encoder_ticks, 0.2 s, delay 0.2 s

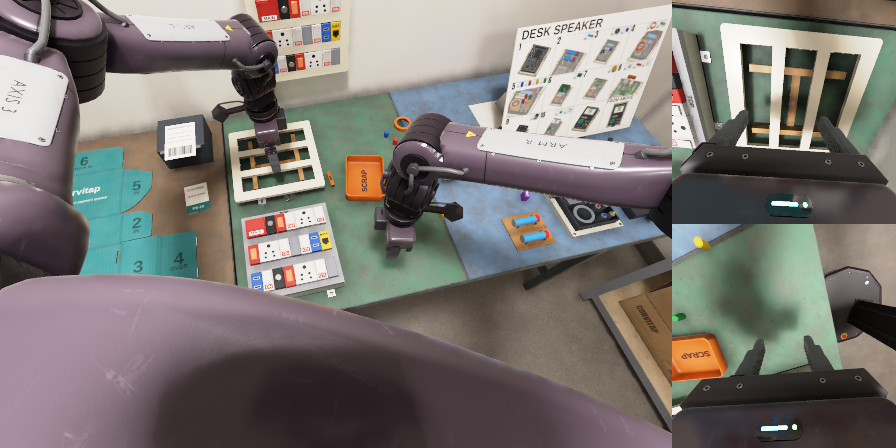R joints 82 12 -109 90 -70 -8 63, 420 -7 90, 0 0 -100, -97 -26 0, 56. L joints 89 37 -123 63 -59 13 61, 574 329 87, 0 0 -100, 87 50 0, 101. Torso joints 842. Base. Camera 117 21 713, 44 14 -89, 30 -95 0
2984,2187,811,3077,1256,1956,2769,56,3063,2464,649,2767,1379,2201,2737,101,842,0,0,2048

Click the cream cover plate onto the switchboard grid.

2984,2186,811,3080,1255,1955,2772,56,3022,2407,642,2651,1394,2243,2704,101,842,0,0,2048
